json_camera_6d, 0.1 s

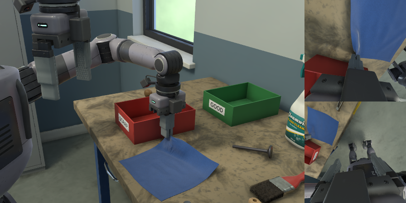R -151 -35 541, 0 92 39, -32 37 -87, 94. L 43 89 885, 0 92 39, -82 22 -53, 3. Camera 485, 0 -92 -39
{"right": {"position": [-0.151, -0.035, 0.541], "rotation": [0.947, 0.125, -0.297, -0.322, 0.373, -0.870], "gripper": 0.094}, "left": {"position": [0.043, 0.089, 0.885], "rotation": [0.570, 0.320, -0.757, -0.822, 0.220, -0.525], "gripper": 0.003}}

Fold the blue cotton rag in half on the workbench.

{"right": {"position": [-0.151, -0.035, 0.541], "rotation": [0.947, 0.125, -0.297, -0.322, 0.373, -0.870], "gripper": 0.094}, "left": {"position": [0.016, 0.081, 0.858], "rotation": [0.577, 0.318, -0.752, -0.817, 0.222, -0.532], "gripper": 0.000}}
